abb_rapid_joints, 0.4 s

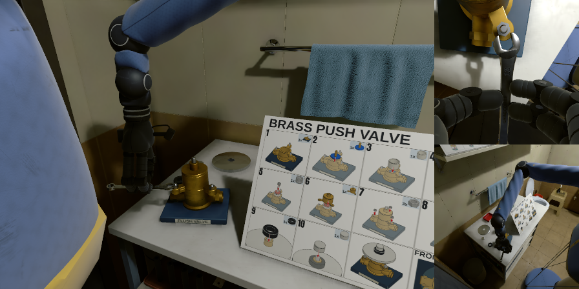R joints 87 5 -116 103 -65 -4 -12, 555 132 887, -10 0 -99, -94 -32 10, 6, tips 0 -16 158, 15 13 161, -15 13 160. Torso joints 870. Camera 70 -281 1276, 84 36 -42, 37 -93 -4
MoveAbsJ [86.6,5.1,-115.7,103.5,-64.8,-3.7,-11.7], vmax, fine, tool0;
g_MoveTo 6.0;
Set_thumb [0.0,-15.8,158.3];
Set_index [15.2,12.7,160.6];
Set_middle [-15.2,12.6,160.3];
Set_torso [870.1];

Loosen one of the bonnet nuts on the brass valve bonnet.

MoveAbsJ [86.6,5.4,-115.7,103.5,-64.7,-3.7,-12.0], vmax, fine, tool0;
g_MoveTo 0.0;
Set_thumb [0.0,-11.8,156.0];
Set_index [15.2,9.7,159.1];
Set_middle [-15.2,7.6,157.3];
